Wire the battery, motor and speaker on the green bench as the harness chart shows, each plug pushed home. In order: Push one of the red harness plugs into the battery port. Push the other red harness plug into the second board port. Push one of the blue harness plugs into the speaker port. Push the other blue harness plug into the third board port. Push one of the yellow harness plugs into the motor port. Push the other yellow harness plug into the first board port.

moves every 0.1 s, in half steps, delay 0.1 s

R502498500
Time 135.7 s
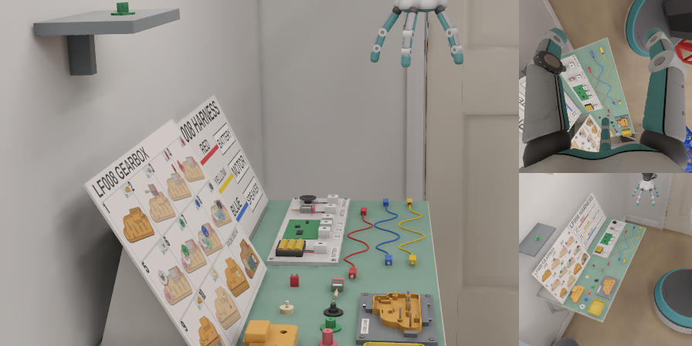C514 R579552687500600500515500401158t500410647i585472647m553573647r447573647l415472647e657432656

Ri502499499l498499499
Ri510497495l490497495
Ri519494489l481494489
Ri518494489l482494489
Ri516495489l484495489
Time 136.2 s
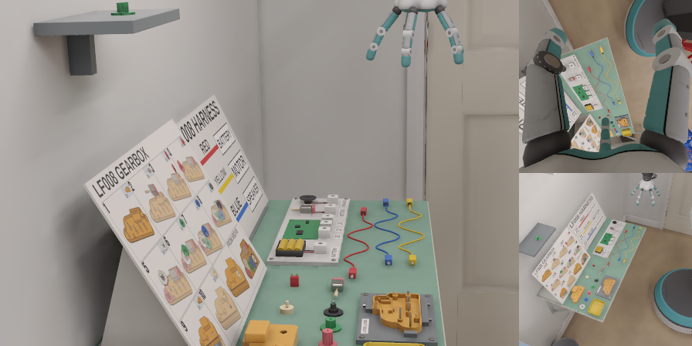C514 R579552687500600500515500401158t500410647i601467638m553573647r447573647l399467638e657432656

Ri512496491l488496491
Ri507498494l493498494
Ri504499496l496499496
hold
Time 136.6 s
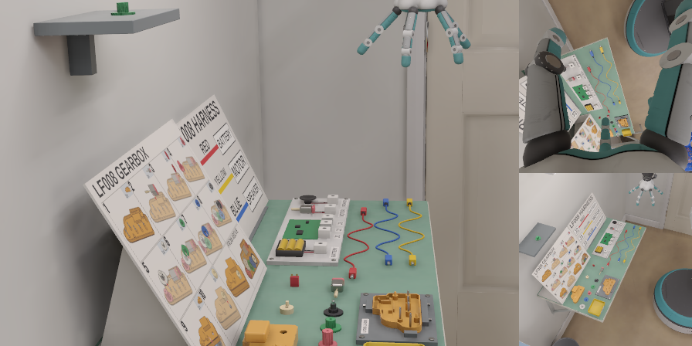C514 R579552687500600500515500401158t500410647i611464630m553573647r447573647l389464630e657432656

R499502496t500504500m498497500r502497500
R497508486t500507500m496494500r504494500
R489518470498504500500t500510500m494492500r506492500
R481526453496512499500t500510500m494492500r506492500
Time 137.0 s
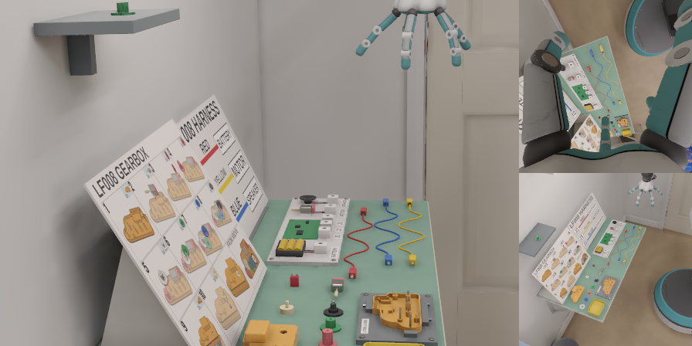C514 R578554684500600500514500401149t500417647i612464629m549567647r451567647l388464629e656432656

R477532446493524497500t500509500m494491500r506491500
R477532444491534498500t500507500m494491500r506491500
R479532447489542498500t500505500m494491500r506491500
R480528449487546497500t500505500m493491500r507491500
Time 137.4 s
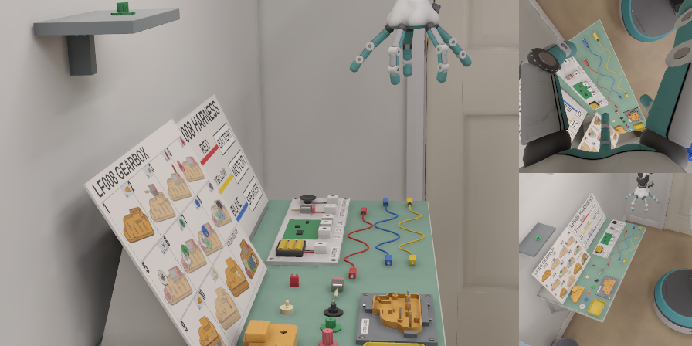C514 R573561672501600494491494401126t500427647i612464629m541556647r459556647l388464629e649435655

R481528453486546495500t500506500m493491500r507491500
R481526455488546494500t500507500m493491500r507491500
R484526457488548494500t500508500m493491500r507491500
R484524457488550494500t500508500m493491500r507491500
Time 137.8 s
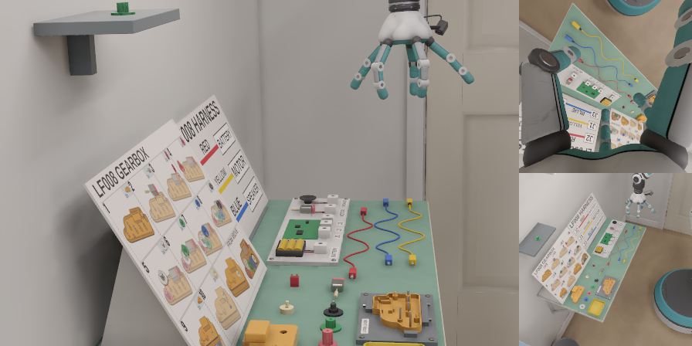C514 R568567662502599485457487411103t500435647i612464629m533546647r467546647l388464629e642438655

R484524459488550493500t500509500m493491500r507491500
R484524459489550490500t500509500m493490500r507490500
R485524460489550490500t500509500m493490500r507490500
R483522461489550490500t500509500m493490500r507490500
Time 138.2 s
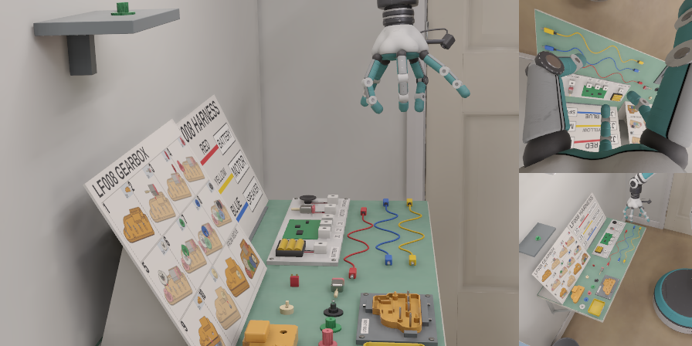C514 R564574651501597476423485438074t500447647i612464629m524534647r476534647l388464629e637442654

R485522462489550488500t500510500m493490500r507490500
R485522462489550486500t500511500m493490500r507490500
R485522462489550486500t500511499m493490499r507490499
R485520462489550486500t500511499m493490499r507490499
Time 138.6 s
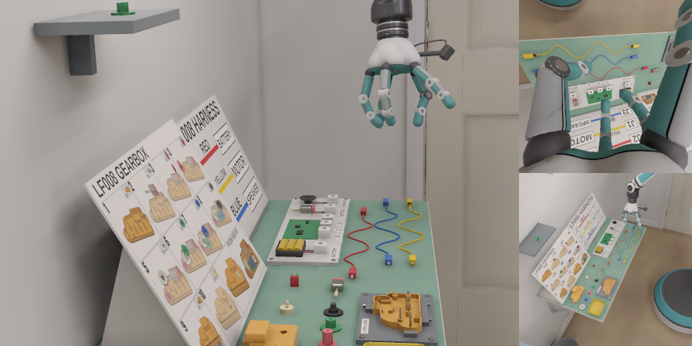C514 R561578644501595469406490467050t500459647i612464629m517524647r483524647l388464629e631446653

R487520462491550486500t500511500m496495500r504495500
R487522462490550484500t500511500m497496500r503496500
R485522462490550484500t500511500m498497500r502497500
R486522464490550482500t500511500
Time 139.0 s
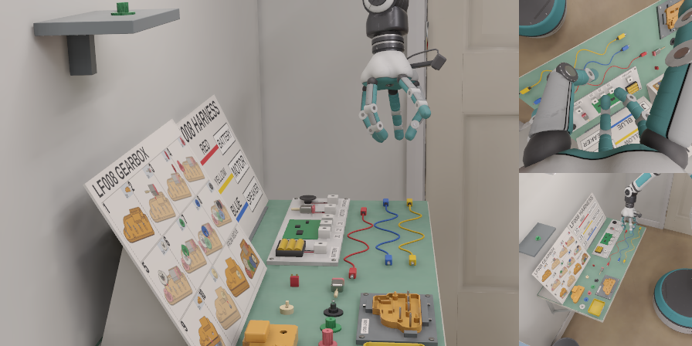C514 R557583635499593462400501505031t500472647i612464629m513518647r487518647l388464629e626450652

R486520464490548482500t500502499i500500501m497496499r503496499l500500501
R485520462490548482500t500501500m500499500r500499500
R485522462490548482500t500502500
R485522462489548480500t500503499m500500499r500500499
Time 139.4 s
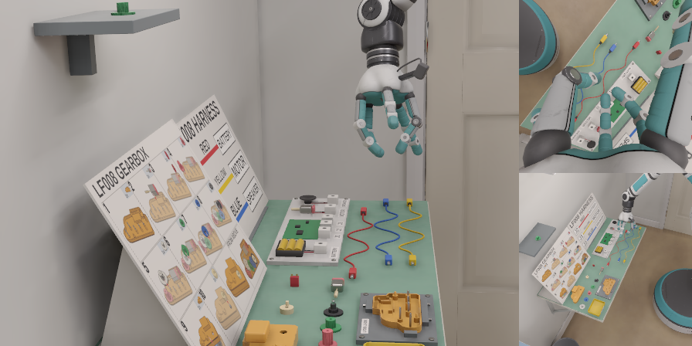C514 R553588626497590456412519543024t500478646i613464629m512515647r488515647l387463629e622454650

R485522462489548480500t500505498i497501502m497497498r503497498l503501502
R485522462489548480500t500502500i500500499m500501500r500501500l500500499
R487524460489546478500t500501500i500500499m499499500r501499500l500500499
R484522459491546478500t500503499i497501503m498498499r502498499l503501503
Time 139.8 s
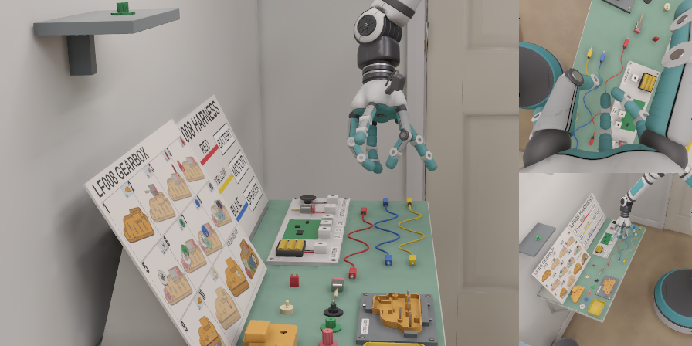C514 R549594617495587450436536568021t500481646i611464630m510514646r490514646l389464630e617459647

R482522459491544478500t500500501i501500500m501502501r499502501l499500500
R482524459489544478500t500499501
R482526457489544478500i502499498l498499498
R484526457491542478500
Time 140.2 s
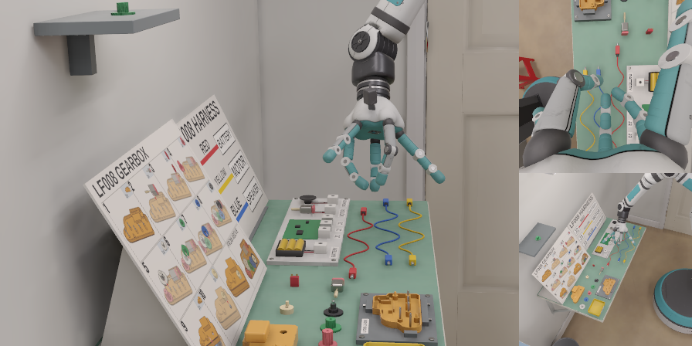C514 R546598609493584446464548580023t500480646i612464630m511516646r489516646l388464630e613465644

R483526453491542478500
R480528451489540478500
R478532452489538478500
R478534450489536478500
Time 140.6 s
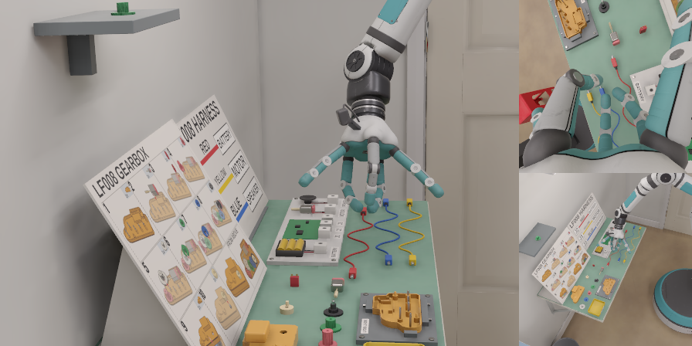C514 R540606597491581442502558581024t500480646i612463629m511516647r489516647l388463629e608473639

R475544456492528483500
R471554466496516493500
R473552480498506499500
R482538492
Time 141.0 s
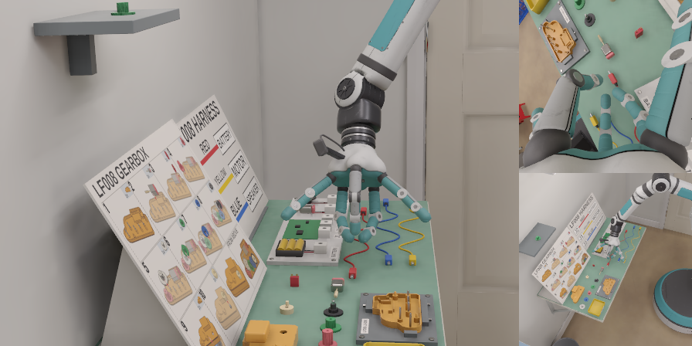C514 R534617590490580441514560579024t500480646i613463629m511516647r489516647l388463629e603485635

R492520502
hold
hold
hold
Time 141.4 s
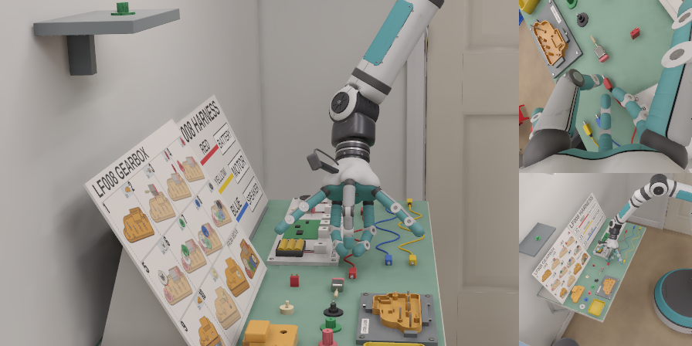C514 R534619590490580441513560579024t500480646i613463629m511516647r489516647l388463629e602488635

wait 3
R502496501
hold
R503496503
hold
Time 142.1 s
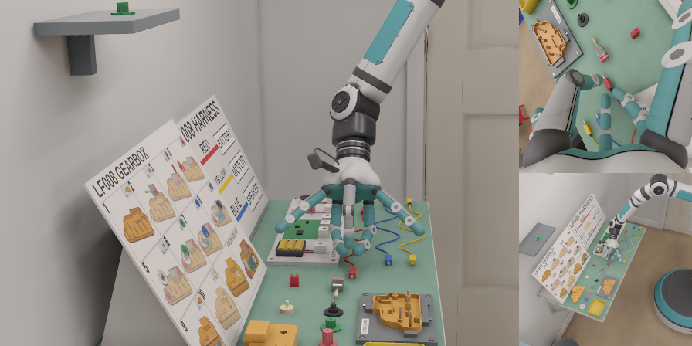C514 R534618591490580441513560579024t500480646i613463629m511516647r489516647l387463629e603488635

hold
R504506501
R506516499
R508522498
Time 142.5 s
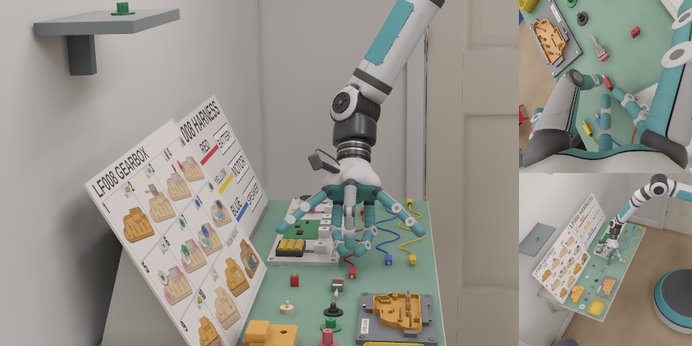C514 R535621590490580441513560579024t500480646i613463629m511516647r489516647l387463629e602489635

R506520501
R506518501
R504518501
R502514501
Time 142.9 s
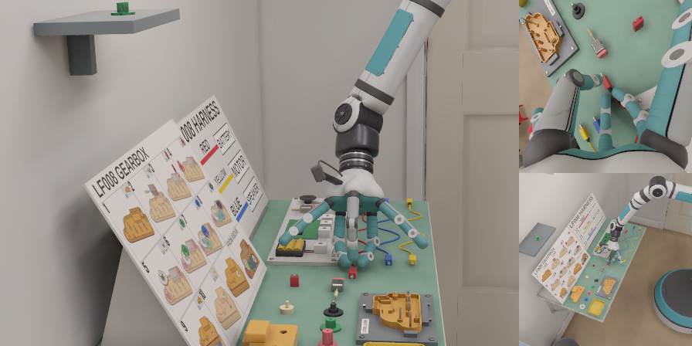C514 R535625590490580441513560579024t500480646i613463629m511516647r489516647l387463629e601492635

R500510502
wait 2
Rm502502501
hold
Rt500501500m501501501r501501501
Rt500505500m499498501r503498501
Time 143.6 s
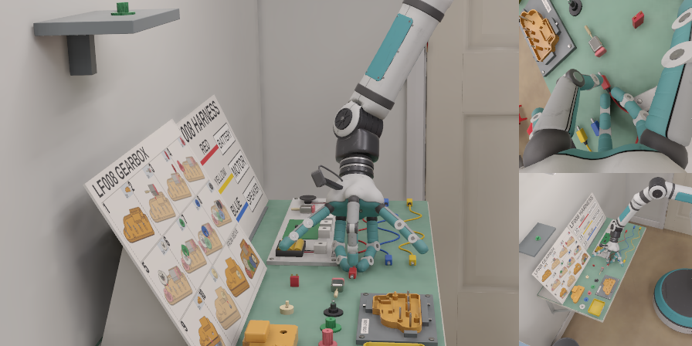C514 R535626590490580441513560579020t500481646i613463629m510514646r489514646l388463629e601493635

Rm498498501
Rt500505500m498497501r503497501
R502498501t500505500m497497500r503497500
Rt500501499m499499499r501499499
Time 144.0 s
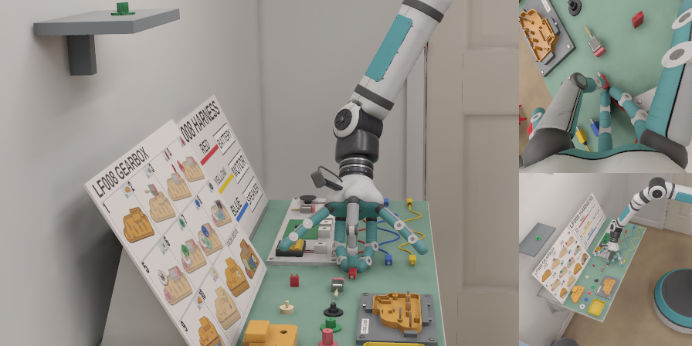C514 R535626590490580441513560579012t500486646i613463629m509511647r491511647l388463629e601493635

Rt500505498i497501503m497497498r504496498l503501503
Rt500505497i494502505m496496497r504496497l506502505
Rt500505498i494502505l506502505
Ri494502505l506502505
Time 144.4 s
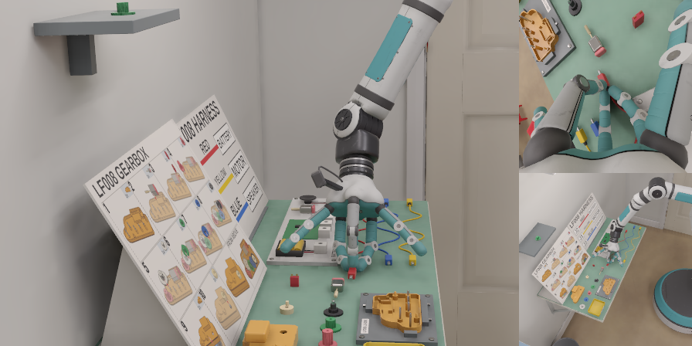C514 R535626590490580441513560579005t500492644i608465633m508508645r492508646l392465633e601493635

Ri494502505l506502505
Ri494502505l506502505
Ri494502504l506502504
hold
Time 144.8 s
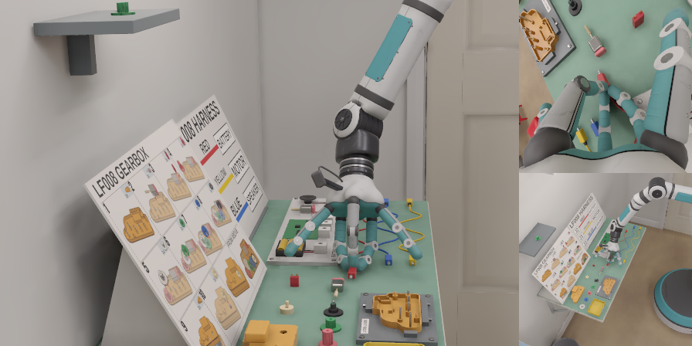C514 R535626590490580441513560579004t500492644i600468640m508508645r492507645l400468640e601493635

hold
Ri497501502l503501502
R502500501
R502502501
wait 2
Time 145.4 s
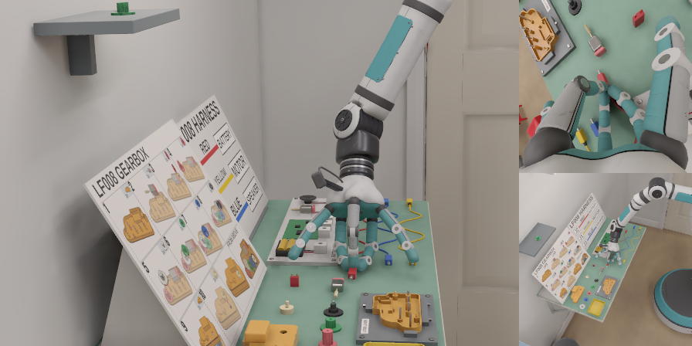C514 R535627590490580441513560579004t500492644i597468641m508508645r492507645l403468641e601494635

R500498502
hold
hold
R502494501
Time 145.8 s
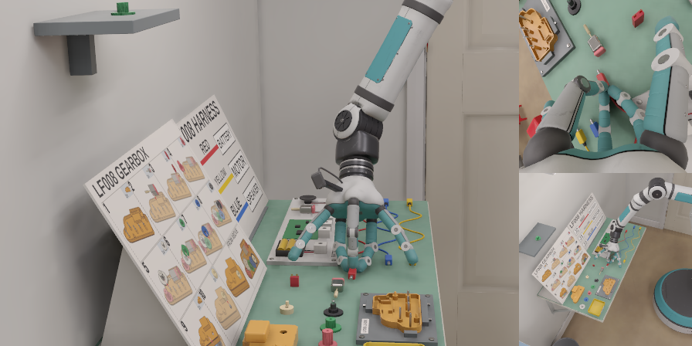C514 R535627590490580441513560579004t500492644i597469642m508508645r492507645l403468642e601494635

R502488501
R502480501
R502476501
R500476502
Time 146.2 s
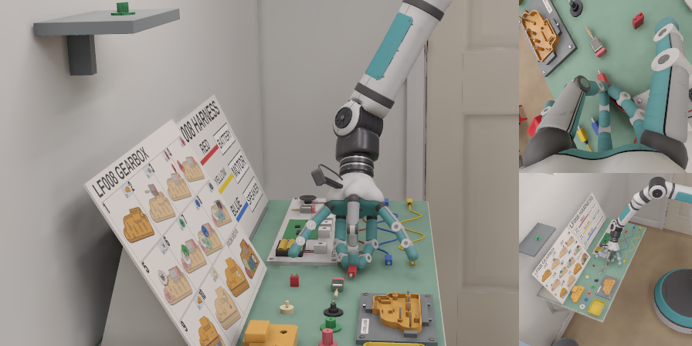C514 R535623590490580441513560579004t500492644i597469642m508508645r492507645l403468642e602491635

R500482502
hold
R502496501
hold
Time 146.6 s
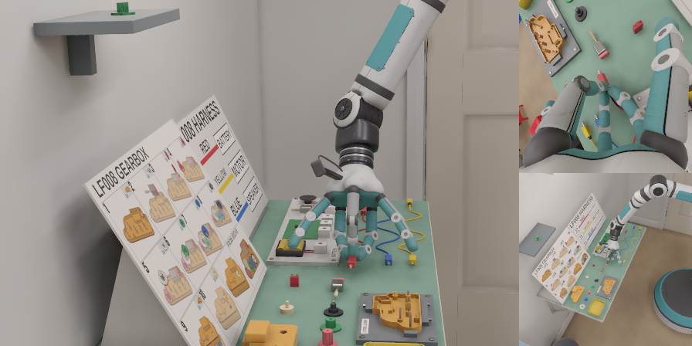C514 R535621590490580441513560579004t500492644i597469642m508508645r492507645l403468642e602489635

hold
R500490502500500502500
R501484504505496505500
R500478508513488513500
R500478510522482524500
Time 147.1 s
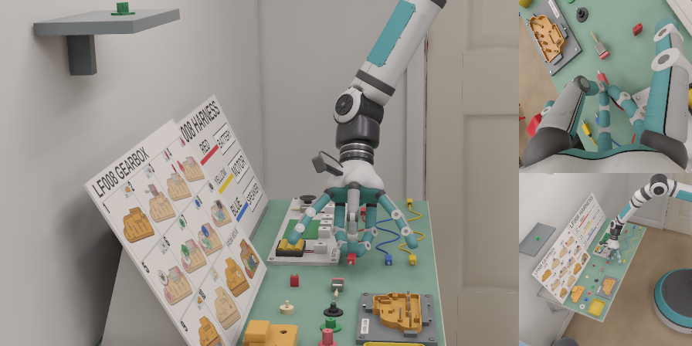C514 R535619591488582444508557582004t500492644i597469642m508508645r492507645l403468642e603486634

R499480515528476531500
R498482517532472533500
R496484517537468535500
R496484517539466534500
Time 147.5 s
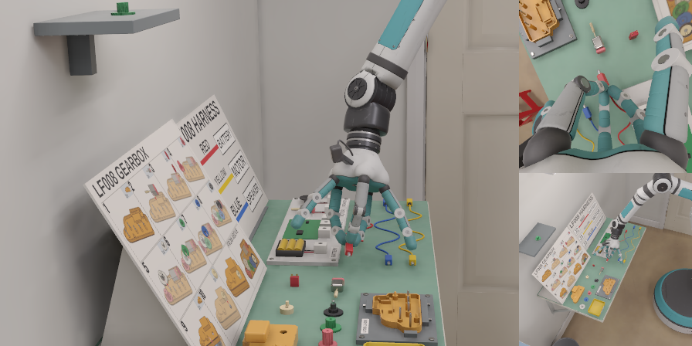C514 R533615595476590463474531592004t500492644i597469642m508508645r492507645l403468642e607477631

R498486517538466532500
R498490519538466532500
R498492519538466530500
R498492519540466530500
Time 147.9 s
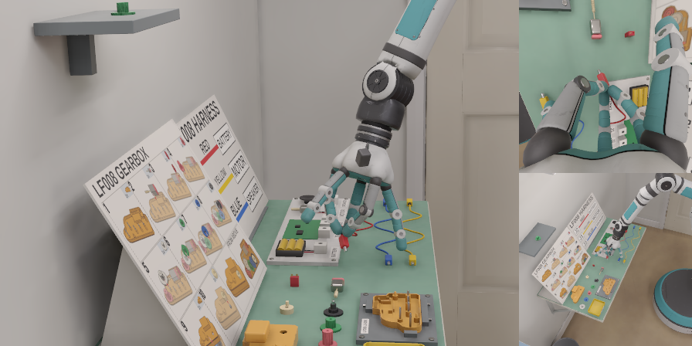C514 R532613599463591481448497585004t500492644i597469642m508508645r492507645l403468642e611472626

R498492519540464530500
R500492518541464527500
R501494520541466525500
R499494523543466525500
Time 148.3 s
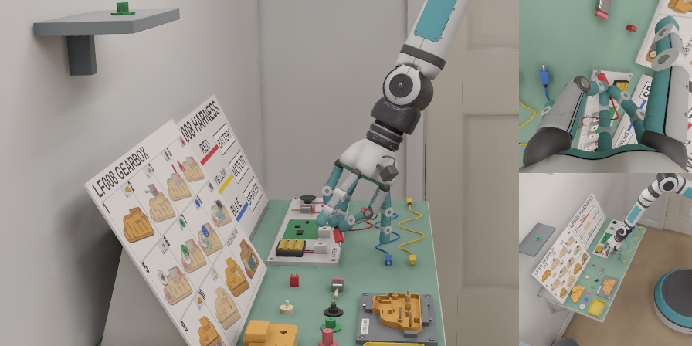C514 R531612603448585496432462563004t500492644i597469642m508508645r492507645l403468642e613471622

R497494523543466525500
R497494523543466525500
R495494524542468523500
R493496524542472521500
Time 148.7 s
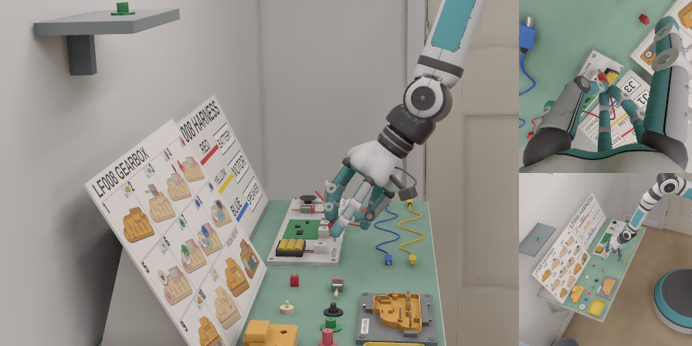C514 R529611608434575506429435529004t500492644i597469642m508508645r492507645l403468642e613472619

R491498525535476518500
R489504523526484514500
R488506517514492507500
R490508511
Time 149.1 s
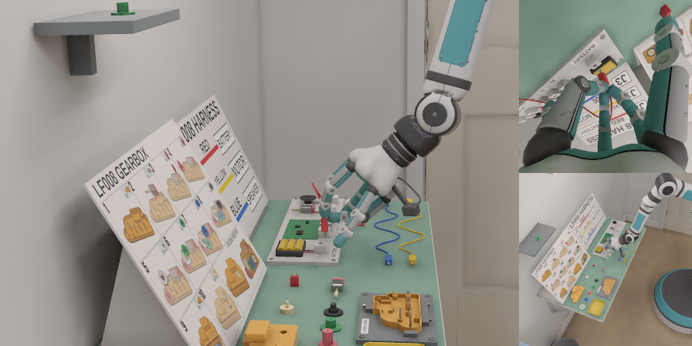C514 R527611612428568511433427510004t500492644i597469642m508508645r492507645l403468642e611476619

R495504505
hold
R500498502
hold
R501498504500500502500
R504502507501500506500
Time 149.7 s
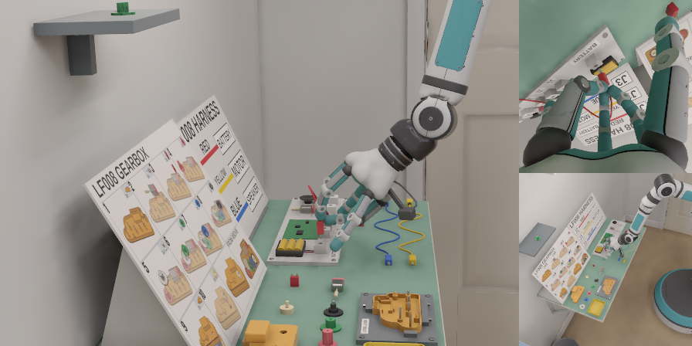C514 R525612612427568511433427510004t500492644i597469642m508508645r492507645l403468642e611477619

R504504507500500508500
R503506505499500506500
R501506504
R500506502
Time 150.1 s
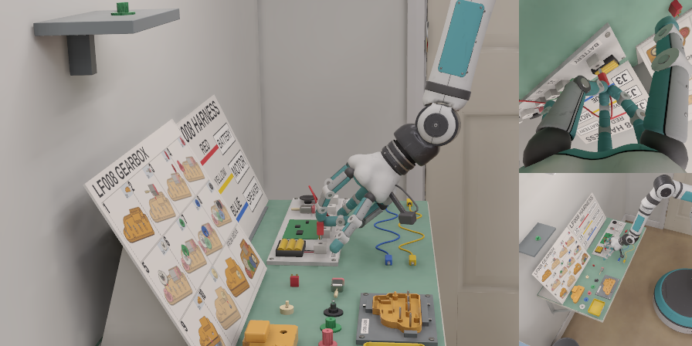C514 R526614613425565511436424510004t500492644i597469642m508508645r492507645l403468642e610479619

R500506502
R502506501
R504506499500500498500
R505506497499500494500
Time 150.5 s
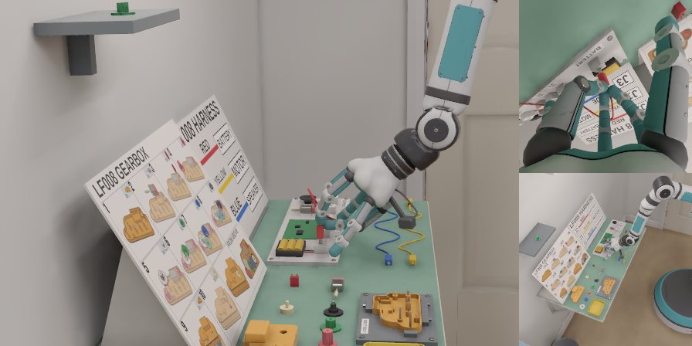C514 R526615613425565511436424510004t500492644i597469642m508508645r492507645l403468642e609480618

R505508497500500490500
R505510497499500486500
R504510499497500486500i499500500l501500500
R504506501497500488500t500501500i498501501m496497498r504497498l502501501
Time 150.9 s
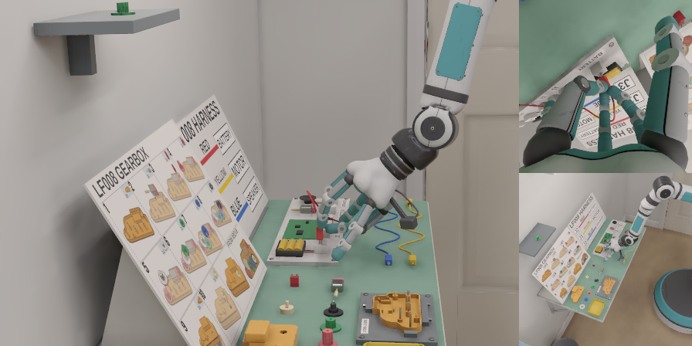C514 R526616612429570511431428510005t500492644i597469642m508509646r492509646l403468642e610479619

Ri497501502l503501502
Ri495502502l505502502
R500498502500500500500
Ri497501501l503501501
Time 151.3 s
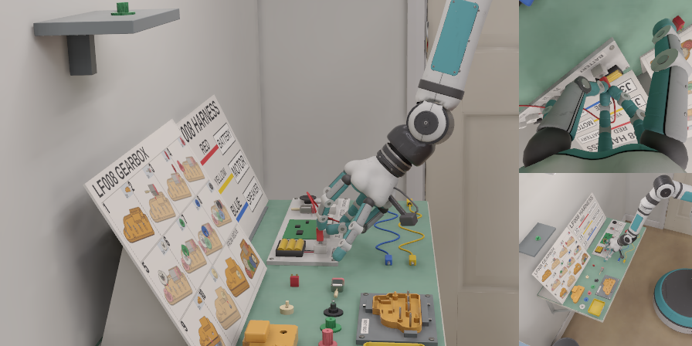C514 R527617612432572510429431511005t500493644i592470644m508509646r492509646l408470644e610479619

Ri498500501l502501501
Ri499500501
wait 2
R505504503499500496500
R507506504498500492500
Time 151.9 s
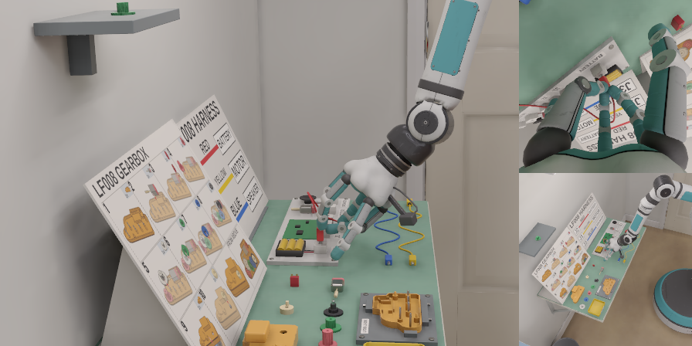C514 R526616612432572510429431511004t500493644i590471645m508508646r492508646l411471645e610478619

R509510504498500490500
R509514504498500492500
R507518504499500494500t500499500m497497498r504497498l499500500
R507522504i503499499l497499499
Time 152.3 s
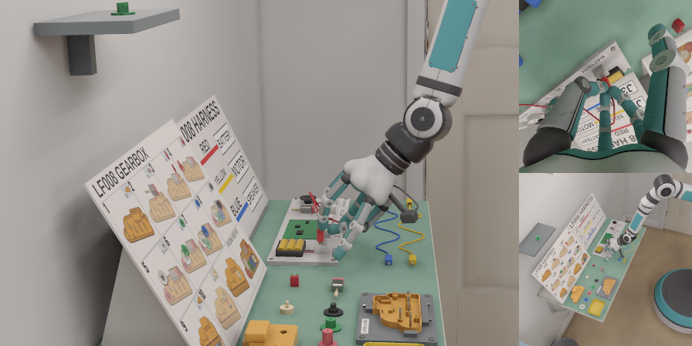C514 R527617612434575510426434511006t500493644i590471645m508511646r492510647l411471645e610478620

R505522503i504499498l496498498
Ri504499497l496498498
Ri503499498l496499498
Ri503499498l497499498
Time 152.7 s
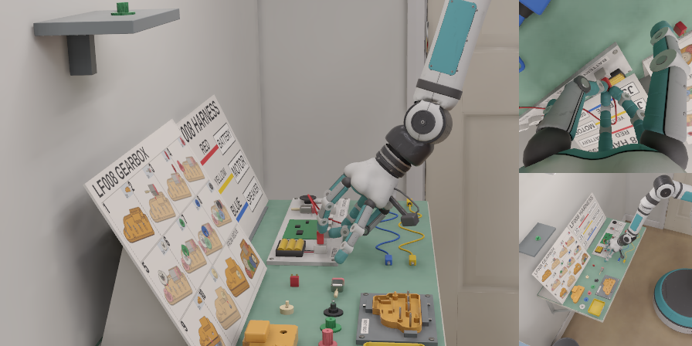C514 R527618612434575510426434511008t500492644i593470643m509512647r492511647l407470643e609479619

hold
R503512505t500499500i503499499m497495497r503495497l498499499
R503506503t500495501i508497495m499499498r500499498l492497495
R501500504t500490502i512496491m502503499r497503499l486495490
R499494504t500489503i512496491m503504500r496505500l486496490
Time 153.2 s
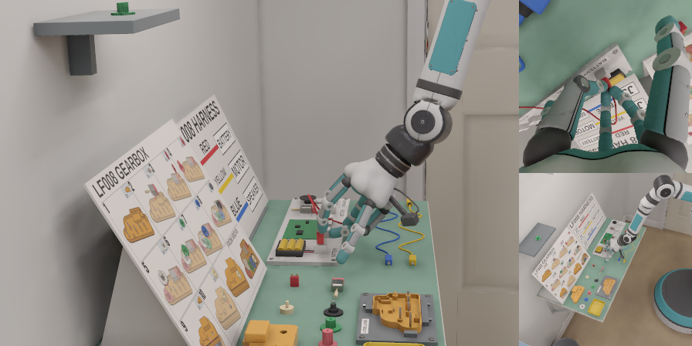C514 R527618612435576510425434511012t500488644i601467638m509512646r492512646l398467638e609479620

R499488504i511497491m503504500l489497491
R501484504m503504501
R507484503m501502500
R516480500
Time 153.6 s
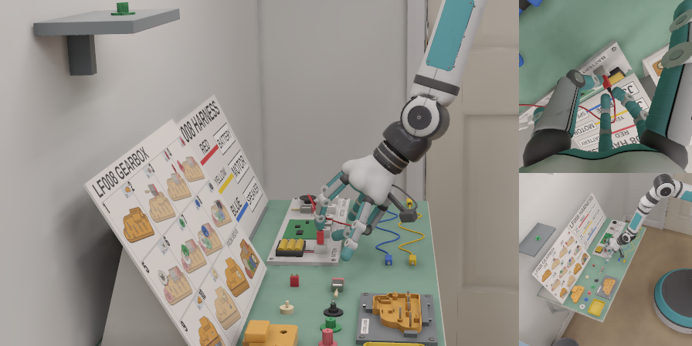C514 R527616612436576509425435511024t500480647i612464630m512516647r488516647l388464630e610477620

R528474504501492494500
R537470516503476485500
R540478538505464476500
R531488561509456469500
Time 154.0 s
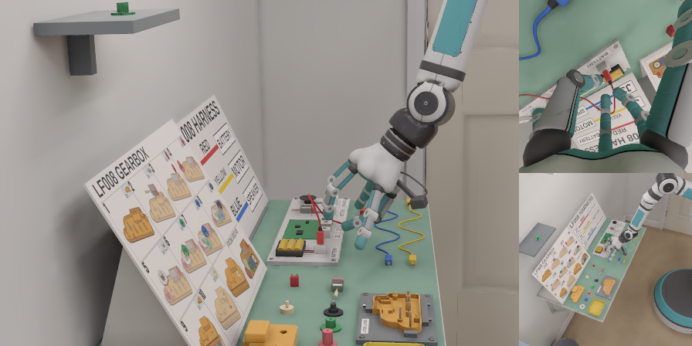C514 R533611614441580504420440502024t500480647i612464629m512517646r488516647l387464629e614468626

R520498575513452466500
R515502574515450468500
R514502567517450469500
R513502563522448470500
